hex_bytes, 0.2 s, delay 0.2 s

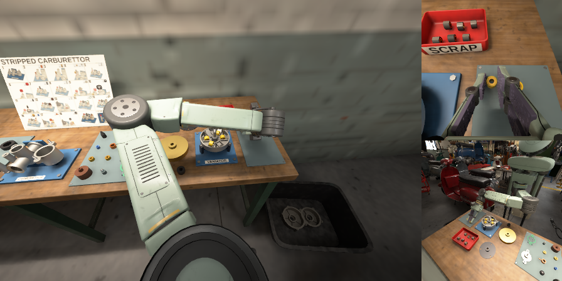R 150 448 497, -7 71 70, 100 0 10, 19. Base. Head -5 46. Camera 483, 0 72 69, 100 0 0

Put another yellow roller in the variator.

8417FA8047F56277FADCF800800800800800
